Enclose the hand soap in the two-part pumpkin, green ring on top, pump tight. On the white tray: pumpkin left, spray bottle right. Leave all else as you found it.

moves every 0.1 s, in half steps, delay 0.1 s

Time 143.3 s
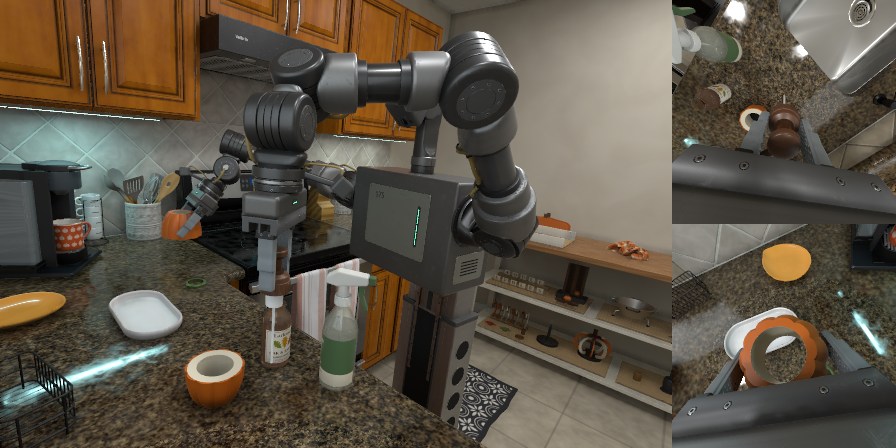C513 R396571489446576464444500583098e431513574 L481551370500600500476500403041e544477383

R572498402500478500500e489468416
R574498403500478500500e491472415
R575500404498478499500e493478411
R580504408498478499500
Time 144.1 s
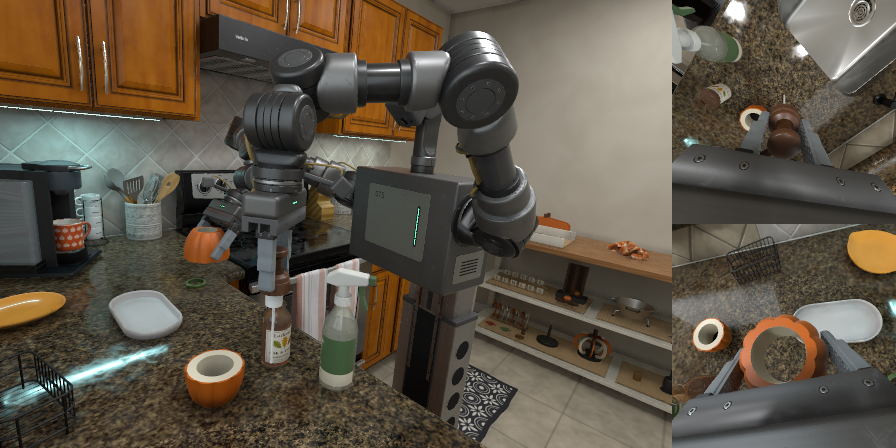C513 R427572451460577450422500563098e428503538 L481551370500600500476500403041e544477383

R599514429500480500500e521486405
R599516431500480500500e523492406
R599516436500478500500e528496409
R599516436498478499500e535496408
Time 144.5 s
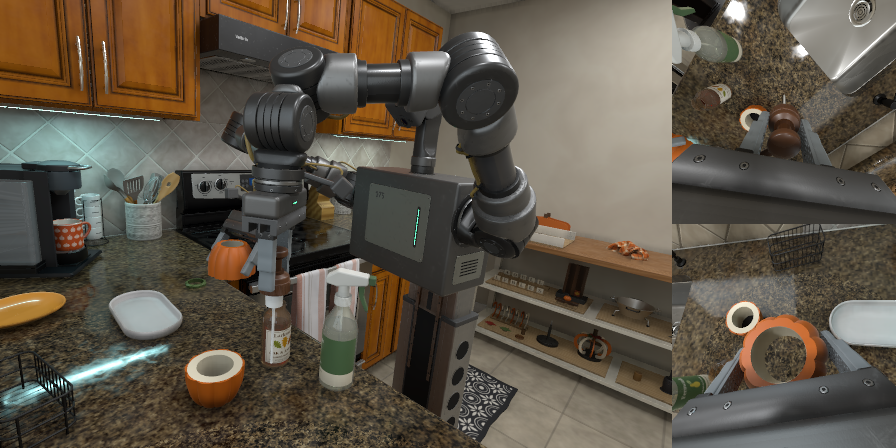C513 R449575435468577445413499549098e434501513 L481551369500600500476500403041e544477383

R600516439498480499500
R589514444501482498500
R572512456500484500500
R548508471500490500500
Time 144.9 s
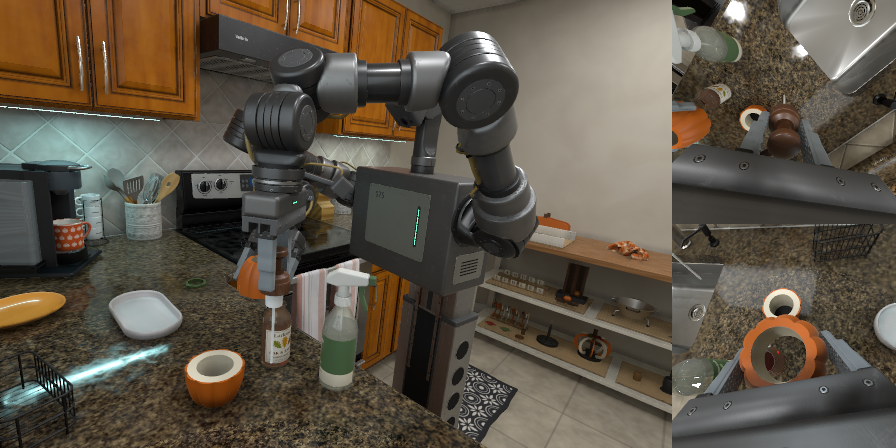C513 R466578424475577441408500538098e440501500 L481551369500600500476500403041e544477383

R528504485498494499500
R512500495
R504500500500498500500
hold
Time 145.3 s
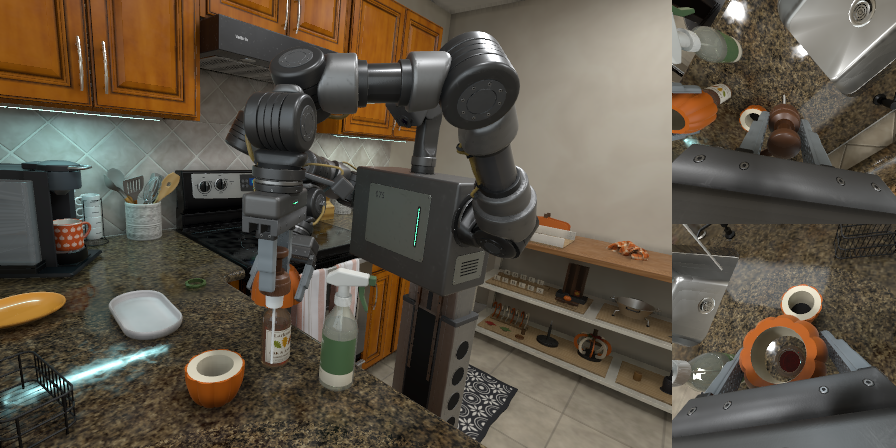C513 R473579420479577440406500533098e443502494 L481551369500600500476500403041e544477383

hold
R499512502
R500526504
R499540506
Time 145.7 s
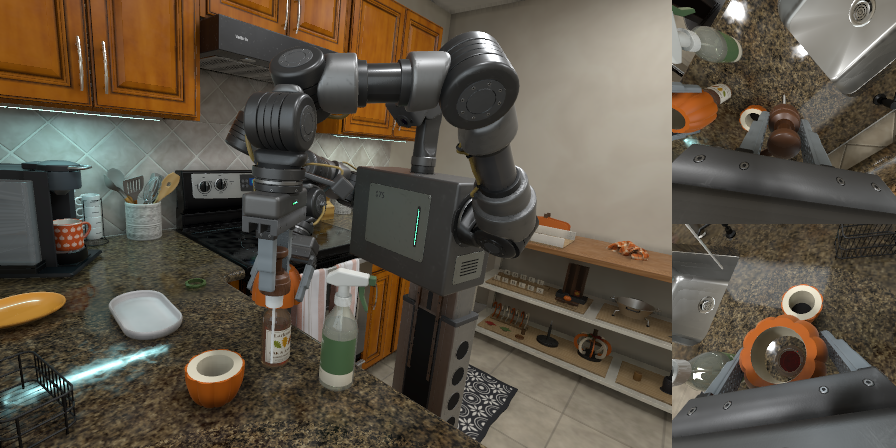C513 R474580420479577440406500533098e443503494 L481551369500600500476500403041e544477383

R500544504
R499548502
R502548501
R502550501
